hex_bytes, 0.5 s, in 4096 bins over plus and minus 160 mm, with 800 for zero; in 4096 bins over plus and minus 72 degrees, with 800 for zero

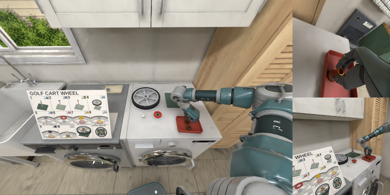R 280 552 352, 3 100 -1, 91 -3 -41, 13, tips 15 33 124, 24 61 125, 6 61 125, -10 40 63, -21 39 57. Base. Camera 1452, 0 71 71, 100 0 0

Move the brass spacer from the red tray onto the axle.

A8565542B80280D5EAFFF8008008008008008008008008008017FF7DE7FE80D7CE800800800
